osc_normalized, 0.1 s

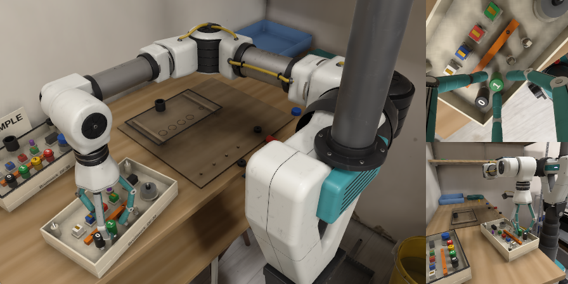R 378 177 60, 0 1 -100, -93 -36 -1, 33, tips 0 -23 199, 20 12 200, -20 12 200. Base. Camera -127 376 711, 54 -55 -64, -71 -70 0

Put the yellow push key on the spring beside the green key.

[-0.001, -0.007, 0.051, 0.000, 0.000, 0.000, 0.62, 0.000, 0.000, 0.000, 0.000, 0.000, 0.000, 0.000, 0.000, 0.000, 0.000, 0.000, 0.000]
